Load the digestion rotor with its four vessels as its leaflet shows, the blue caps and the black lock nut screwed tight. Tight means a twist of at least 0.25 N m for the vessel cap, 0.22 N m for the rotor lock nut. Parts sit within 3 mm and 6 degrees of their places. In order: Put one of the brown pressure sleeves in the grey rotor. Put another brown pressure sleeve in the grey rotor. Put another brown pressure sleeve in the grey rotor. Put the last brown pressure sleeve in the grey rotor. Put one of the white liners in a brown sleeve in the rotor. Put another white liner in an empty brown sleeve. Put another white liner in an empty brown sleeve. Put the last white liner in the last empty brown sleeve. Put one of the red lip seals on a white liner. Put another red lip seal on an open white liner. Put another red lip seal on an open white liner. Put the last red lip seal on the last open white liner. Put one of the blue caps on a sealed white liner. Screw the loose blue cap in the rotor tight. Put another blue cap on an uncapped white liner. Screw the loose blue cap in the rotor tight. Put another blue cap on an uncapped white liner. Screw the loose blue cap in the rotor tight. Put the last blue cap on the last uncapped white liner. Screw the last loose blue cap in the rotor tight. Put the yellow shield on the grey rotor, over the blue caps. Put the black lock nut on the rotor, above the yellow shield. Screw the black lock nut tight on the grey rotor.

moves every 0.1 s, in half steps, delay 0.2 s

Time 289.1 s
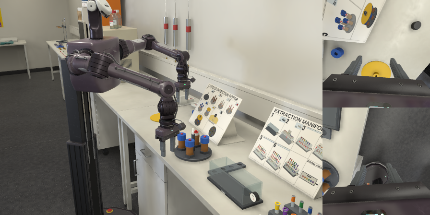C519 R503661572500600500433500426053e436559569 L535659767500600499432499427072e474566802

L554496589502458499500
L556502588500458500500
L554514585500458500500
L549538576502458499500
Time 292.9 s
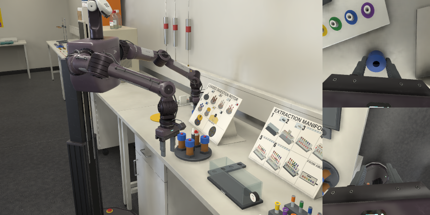C519 R504661572500600500433500426053e435559569 L558697803500600500501500400047e496587779

L431454470500482500500
L420454462498480501500
L410456456498478501500
L408460450498476501500
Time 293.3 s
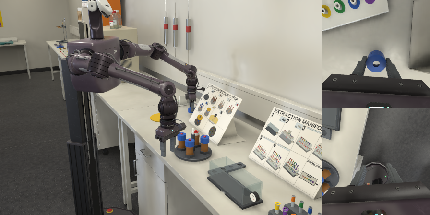C519 R503661572500600500433500426053e435559569 L548688799501600500513500401047e482575797

L408464446498476501500
L416468435498478501500
L425470423500476500500
L443476410501476502500
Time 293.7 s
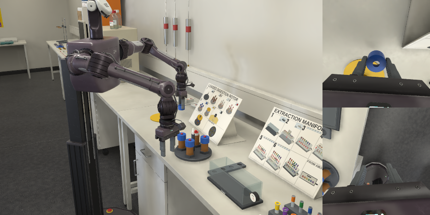C519 R503661572500600500433500426053e436559569 L528679788501600500531500405047e465570807

L463480400499476503500
L484488392498476501500
L499492391500476500500
L511496394500476500500
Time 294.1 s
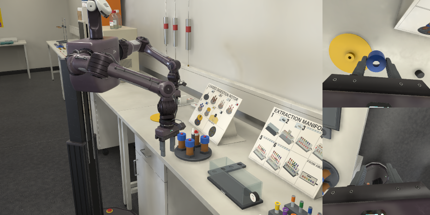C519 R503661572500600500433500426053e436559569 L518674768500600500548500412047e467570806

L520498393498476501500
L526500395498476501500
L528500396500476500500e583512429
L530498395500476500500e579506422
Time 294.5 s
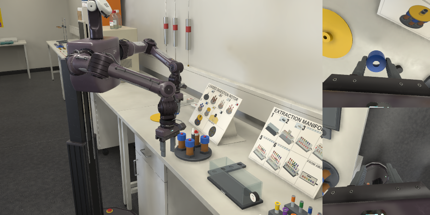C519 R504661572500600500433500426053e436559569 L522674744500600500563500422047e483574796

L531494397500476500500
L529494398500476500500
L528492396499476498500
L529488398499478498500
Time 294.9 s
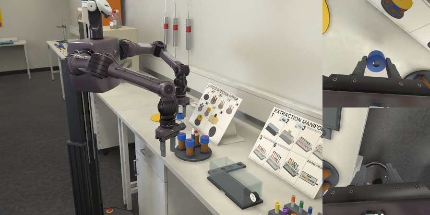C519 R504661572500600500433500426053e436559569 L529674721499600500576500435047e498576779

L529484398499478498500
L526480397500476500500e536498399
L525476398500476500500e533476392
L526472400500476500500e526468386
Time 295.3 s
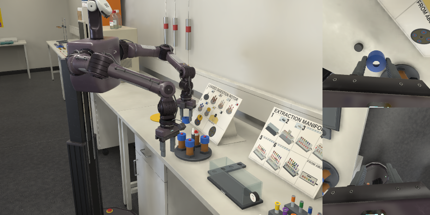C519 R503661572500600500433500426053e435559569 L536672699500600500586500450047e507578759

L526470400499476498500e517464384
L523476408499482498500e507472389
L520486420499488498500e500488397
L514502444
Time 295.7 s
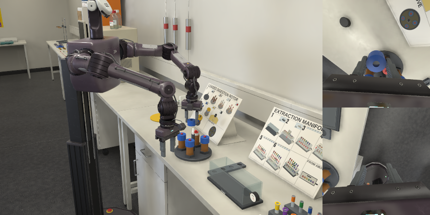C519 R503661572500600500433500426053e435559569 L542666676500600500594500466047e510570736

L509514469499498498500
L502514490
L498504501
L497500504500500500500
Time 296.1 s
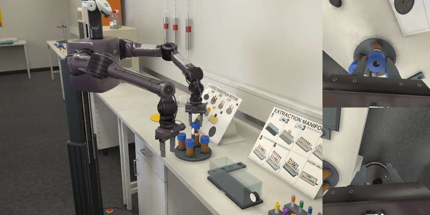C519 R503661571500600500433500426053e435559569 L545667664500600500595500470047e509572725

L497498504
hold
hold
hold
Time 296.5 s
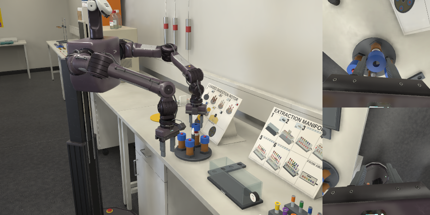C519 R503661572500600500433500426053e435559569 L545668664500600500595500470047e509572725

L498498505
L500500509
L500500509
hold
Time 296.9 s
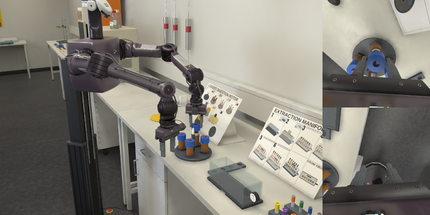C519 R503661572500600500433500426053e435559569 L545668665500600500595500470047e509572725

hold
L497500504
L496502504
L496506504
L497510504
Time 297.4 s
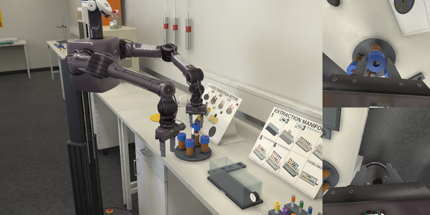C519 R503661572500600500433500426053e435559569 L545668665500600500595500470047e509572725

L497516504
L497522504
L497524504
L497522504
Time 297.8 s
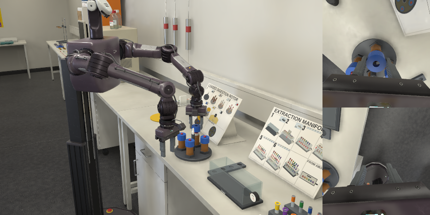C519 R503661572500600500433500426053e435559569 L545671665500600500595500470047e509574725

L497516504
L496508502
L496502502
hold
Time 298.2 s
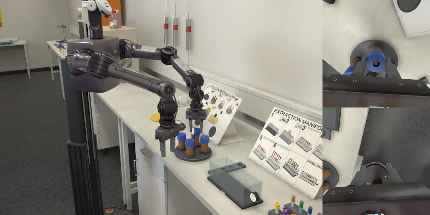C519 R503661572500600500433500426053e435559569 L545676665500600500595500470047e509576724

hold
L497502504500522500500
L499502503500548500500
L497502504500574500500
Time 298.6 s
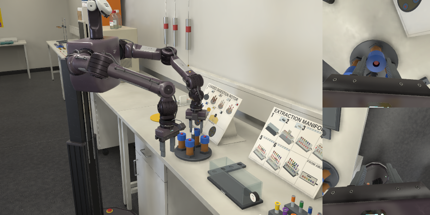C519 R503661572500600500433500426053e435559569 L545676665500600500593500464047e508576723

L496502502500596500500
L496502502500606500500e498478479
L496502502500608500500
L496502502500608500500
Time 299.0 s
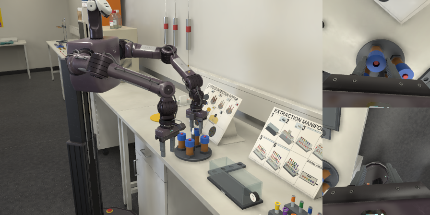C519 R503661572500600500433500426053e436559569 L545676665500600500560500420047e508572721

L497502504500606500500e499494485
L497502504500608500500e499502489
L497502504500608500500e500508491
L496502504500608500500e501510493
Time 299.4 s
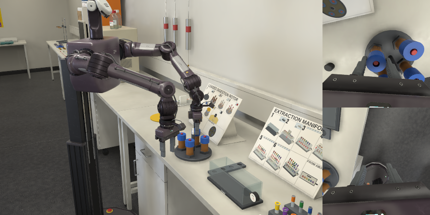C519 R503661571500600500433500426053e435559569 L545676665500600500473500404047e508568720

L496502504500608500500e501510493
L496502504500606500500e497504490
L496502504500606500500e497504490
L496502504500606500500e497506490
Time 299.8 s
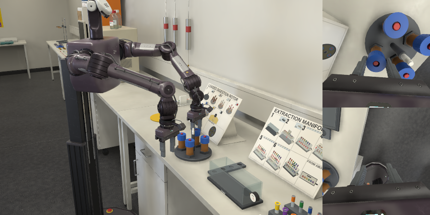C519 R503661572500600500433500426053e435559569 L545676665500600500417500444047e508568720

L496502504500608500500e498510492
L496502504501608502500e496510488
L497502504501602502500
L496502504500584500500
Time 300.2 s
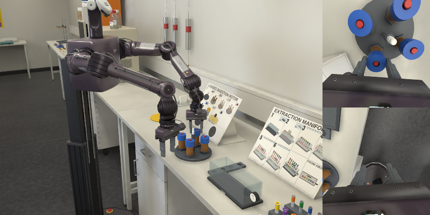C519 R503661572500600500433500426053e436559569 L545676665500600500405500531047e508568720

L496502504500560500500e496500488
L498502505500532500500
hold
L497502504500502500500
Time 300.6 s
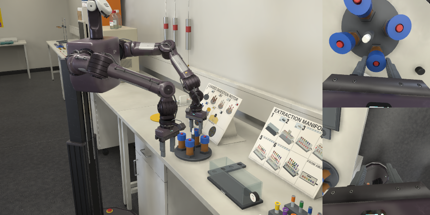C519 R503661572500600500433500426053e435559569 L545676665500600500429500570047e508567719

hold
L497498504
hold
hold
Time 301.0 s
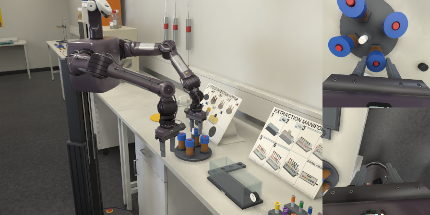C519 R503661572500600500433500426053e435559569 L545676665500600500430500572047e508566719

hold
L497498504500500500514
L499498503500500500510
hold
hold
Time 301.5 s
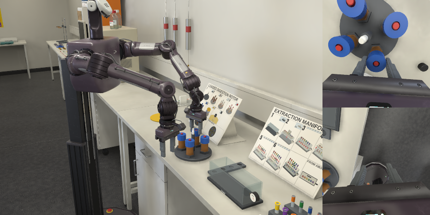C519 R503661572500600500433500426053e435559569 L545676665500600500430500572047e508566718

L497498504
hold
L497498504500498500500
L498500505500480500500
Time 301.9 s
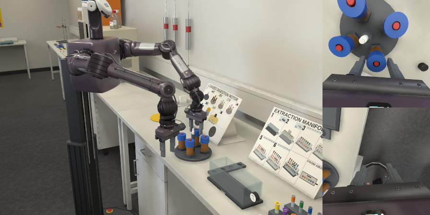C519 R503661571500600500433500426053e435559569 L545676665500600500430500572057e508566718

L498502505500454500500
L498500505500424500500
L497498504500400500500
L497498504499388498500
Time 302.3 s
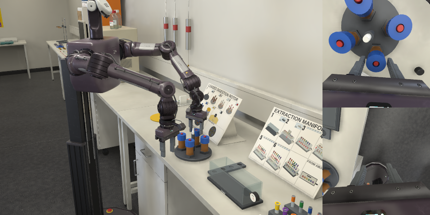C519 R503661572500600500433500426053e435559569 L545677665500600500415500552057e508569720

L497498504500384500500
L497498504500384500500
L497500504500384500500
L497500504500384500500
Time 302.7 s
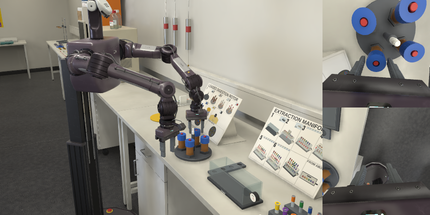C519 R503661572500600500433500426053e435559569 L545676665500600500405500470057e508575723

L497498504500384500500
L497498504500384500500
L497500504500384500500
L496500504500384500500
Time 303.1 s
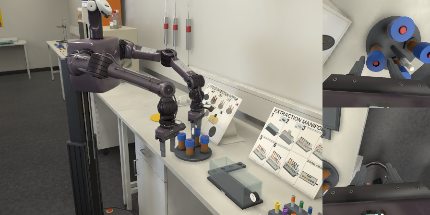C519 R503661572500600500433500426053e435559569 L545676665500600500473500404057e508581724

L497498504500384500500
L497498504500384500500
L497498504502384499500
L497498504502384499500
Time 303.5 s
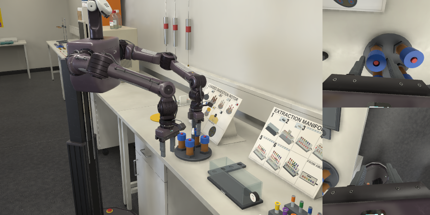C519 R503661572500600500433500426053e435559569 L545676665500600500548500412057e507586725

L496498502500384500500e496502488
L495500503500384500500
L499498503499386498500e498498492
L496500504500386500500
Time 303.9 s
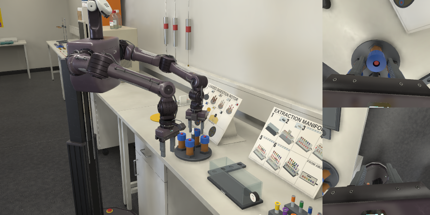C519 R503661572500600500433500426053e435559569 L545677665500600500598500481057e506589725

L497496504500384500500e498498487
L496498504500382500500e499496489
L499496503499384498500
L497498504500404500500e497498490
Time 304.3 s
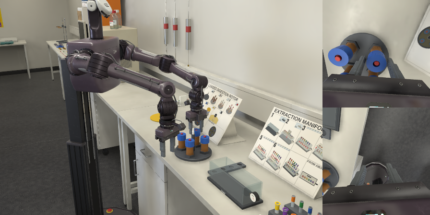C519 R503661572500600500433500426053e435559569 L545676665500600501570500572057e506588725

L496500504498430501460
L499498503499460498460
L497500504500484500460e498498487
hold
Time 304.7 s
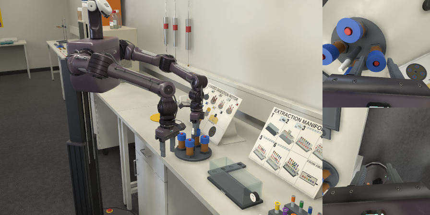C519 R503661572500600500433500426053e435559569 L545677665500600500523500597057e506589725

hold
L497498504500500500490
L497498504500502500490
L497498504500520500490
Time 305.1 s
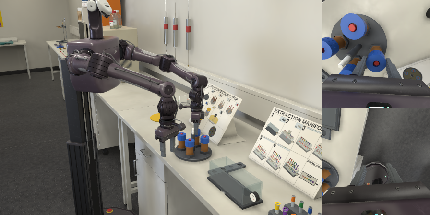C519 R503661572500600500433500426053e435559569 L545677665500600500520500598047e506588725

L497498504500544500500
L497498504500572500500
L497498504500596500500
L497498504500608500500e502478490
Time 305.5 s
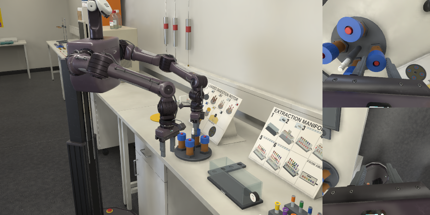C519 R503661572500600500433500426053e435559569 L545677665500600500542500591047e507587725

L497498504500612500500
L496498502500612500500
L496498502500612500500
L496498502500612500500
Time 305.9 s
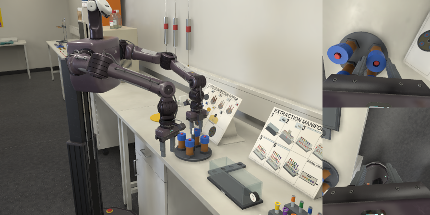C519 R503661572500600500433500426053e435559569 L545677665500600500595500532047e508583724

L497498504500612500500e501474484
L497498504500612500500
L497498504500610500500
L496498502500610500500
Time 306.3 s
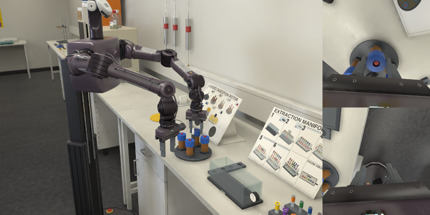C519 R503661572500600500433500426053e435559569 L545677665500600500586500449047e508577723

L496498504500612500500
L496498504500612500500e498474479
L497498504500612500500
L497498504500612500500e495488482
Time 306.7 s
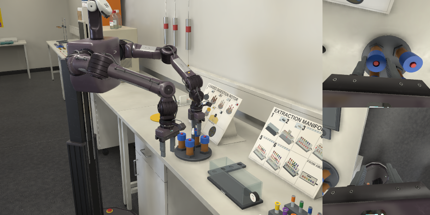C519 R503661572500600500433500426053e435559569 L545677665500600500519500402047e508571721

L497498504500610500500e497498486
L497498504500610500500e498502487
L497498504500612500500e497506490
L497498504500612500500e498510492
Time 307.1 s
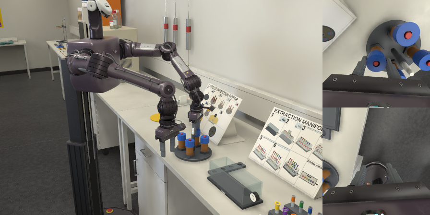C519 R503661571500600500433500426053e435559569 L545677665500600500431500428047e508569720

L497498504500612500500e497506490
L497498504500612500500e496502488
L497498504500612500500e495506491
L497498504500610500500e498510492
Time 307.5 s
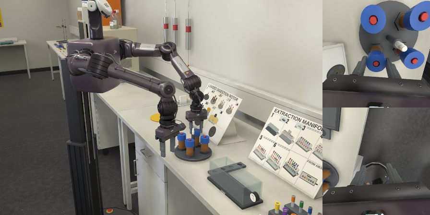C519 R503661572500600500433500426053e435559569 L545677665500600500400500493047e508569720

L497498504500610500500
L497498504500594500500
L497498504500570500515
L497498504500538500510
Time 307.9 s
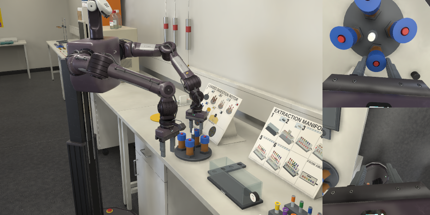C519 R503661572500600500433500426053e435559569 L545677665500600500427500569047e508567719

L497498504500514500500
hold
hold
hold
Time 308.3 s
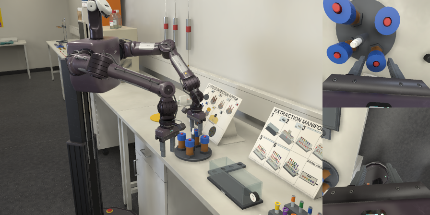C519 R503661571500600500433500426053e435559569 L545677665500600500447500585062e508566718

hold
hold
L497498504500476500500
L497498504500448500500
L497500504500422500500
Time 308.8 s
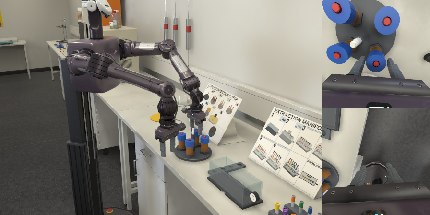C519 R503661572500600500433500426053e435559569 L545677665500600500441500581057e508566718

L497500504500400500500
L497498504500392500500
L497498504499390498500
L497500504499390498500
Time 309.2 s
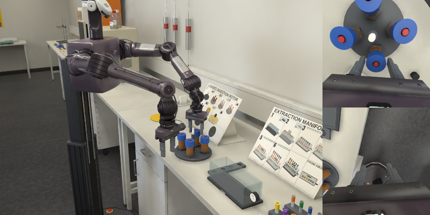C519 R503661572500600500433500426053e435559569 L545677665500600500406500533057e508571720

L498500505500390500500
L497498504500390500500
L497498504500388500500
L497498504500388500500
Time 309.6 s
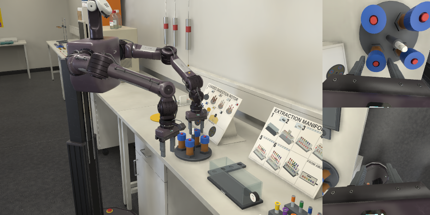C519 R503661572500600500433500426053e435559569 L545677665500600500412500452057e508577723

L497500504500390500500
L497498504499390498500
L497498504499390498500
L496498502500390500500
